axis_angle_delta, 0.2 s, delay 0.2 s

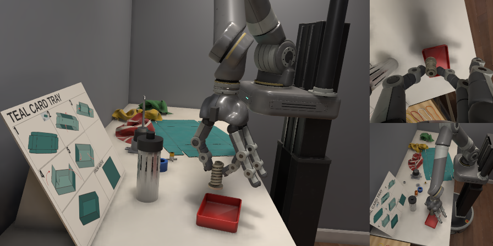R 310 442 124, 0 -1 -100, -84 54 0, 23, tips 0 -25 176, 30 103 174, 0 21 178, -30 103 174. Camera 456 1182 405, -8 -97 -24, -100 6 8

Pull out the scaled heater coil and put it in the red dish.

position: -1.3 2.8 -1.1; rotation: 0.93 -0.33 0.16 0.5; gripper: 0.9; thumb: 0.0 0.9 -0.3; index: 0.0 0.5 -0.4; middle: 0.0 -1.4 -0.5; ring: 0.0 0.5 -0.3
